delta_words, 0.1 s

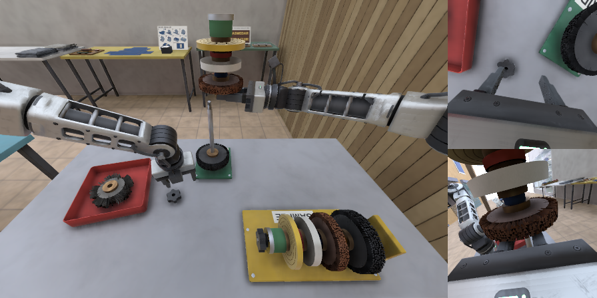R -6 181 447, -98 -1 18, 18 1 98, 30. L -144 426 318, -3 98 22, 95 -4 30, 75. Base. Head 0 42. Camera 511, 0 67 75, 100 0 0

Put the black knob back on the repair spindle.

R left 21 up 1 away 3 tipaway 0 close 30 L left 26 down 12 near 12 tipnear 9 ccw 3 tipright 1 B500500500
